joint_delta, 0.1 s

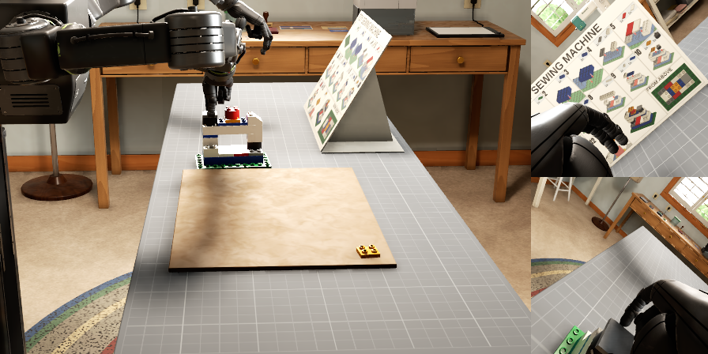R joints 98 24 -102 112 104 -42 -12, 381 74 110, -6 2 -100, -6 100 2, 20, tips 15 17 90, 14 60 92, 5 38 53, -8 36 47, -19 35 43. L joints 121 81 -108 119 77 -69 41, 483 340 203, 0 0 -100, -100 1 0, 44, tips 13 -11 104, 20 -67 105, 5 -67 105, -9 -34 55, -18 -32 50. Torso joints 640. Base. Camera 392 -1668 565, 6 94 -32, 100 -6 0

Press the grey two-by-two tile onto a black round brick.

R506501507500508493500507t498493501i499509500m500499503r500500502l501499502 L500500500500500500500501t500500500i500500500m500500500r500500500l500500499 B500500500
